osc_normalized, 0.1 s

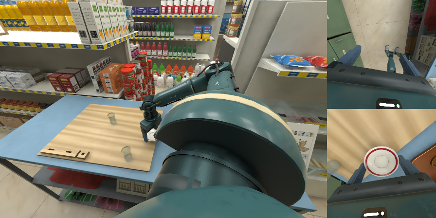R 331 -454 858, 0 0 -100, -20 -98 0, 91. L 452 369 1133, 0 0 -100, 0 -100 0, 110. Base. Head -63 38. Camera 69 -77 1390, 36 -70 -62, -89 -46 0

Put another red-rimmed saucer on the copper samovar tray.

[-0.077, -0.139, 0.019, 0.000, 0.000, 0.000, -0.51, 0.000, 0.000, 0.000, 0.000, 0.000, 0.000, -1.00, 0.000, 0.000, 0.000, 0.000, 0.000]
